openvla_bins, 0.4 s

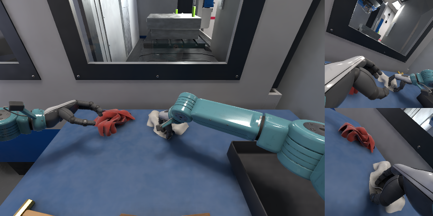R 14 103 631, -1 81 59, -37 -55 75, 28, tips 15 25 124, 21 68 126, 4 68 125. L -221 29 498, 95 30 12, -8 58 -81, 40, tips 15 -19 124, 22 -74 125, 4 -74 125. Base. Head 0 36. Camera 469, 0 -81 -58

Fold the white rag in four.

127 127 130 128 128 128 37 128 134 129 128 119 128 128 121 128 128 128 128 128 128 128 107 128 128 128 128 128 128 128 128 128 128 128 128 128 128
